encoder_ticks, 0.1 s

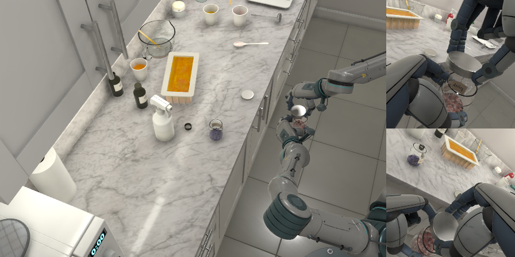R joints 154 32 48 116 86 62 -130, 502 -54 152, -1 0 -100, 99 11 -1, 45, tips 17 15 122, 23 76 123, 6 74 123, -8 28 64, -17 31 56. L joints 133 39 39 127 -18 21 13, 487 -55 83, -3 -86 -50, -100 4 0, 47, tips 15 -15 122, 24 -76 123, 6 -77 123, -8 -29 64, -17 -31 56. Torso joints 759. Camera 91 795 1274, 45 -39 -80, -71 -70 -5
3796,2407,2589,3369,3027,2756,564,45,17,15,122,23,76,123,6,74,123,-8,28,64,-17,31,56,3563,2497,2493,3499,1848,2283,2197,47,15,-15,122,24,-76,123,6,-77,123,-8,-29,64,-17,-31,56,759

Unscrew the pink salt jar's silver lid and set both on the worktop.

3737,2324,2596,3249,3031,2771,578,30,19,42,115,21,60,120,6,62,119,-8,28,62,-17,31,57,3600,2526,2447,3515,1859,2303,2185,32,17,-42,114,23,-62,121,6,-61,119,-8,-29,63,-16,-31,57,759
